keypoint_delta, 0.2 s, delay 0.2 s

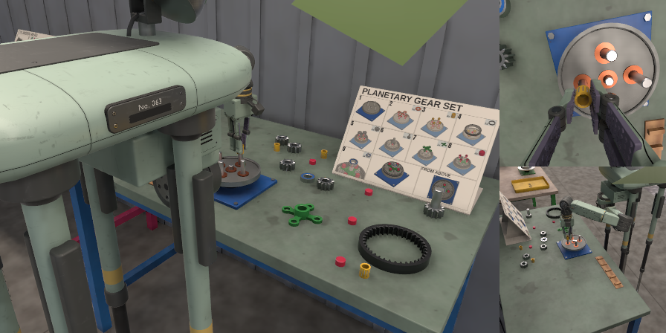R -23 482 1136, 0 100 0, -73 0 -68, 20. Base. Camera 600, 0 44 90, 100 -1 0

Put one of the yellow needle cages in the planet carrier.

R500510500494499494506499506 B500500500
